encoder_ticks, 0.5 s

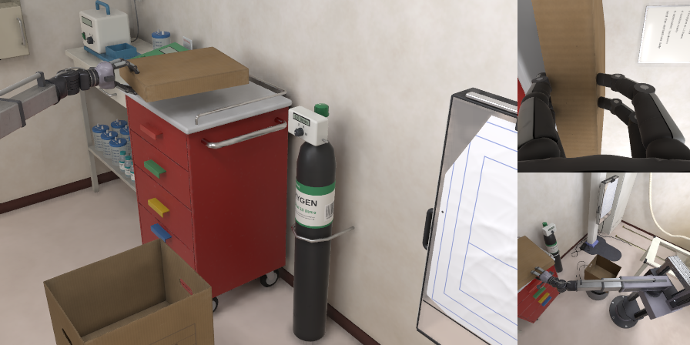R joints 10 121 153 -86 -32 86, 975 -298 1075, 74 -67 -4, 3 -2 100, 60, tips 19 -79 146, 18 -3 139, -18 -4 139, -18 -80 144. Torso joints 754. Camera -990 -1056 1742, 87 14 -46, 16 -99 0
2163,121,153,1069,1683,3027,60,19,-79,146,18,-3,139,-18,-4,139,-18,-80,144,754

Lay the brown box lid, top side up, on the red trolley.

2178,135,168,1080,1791,3011,45,18,-63,152,18,-18,128,-18,-18,128,-18,-71,148,756
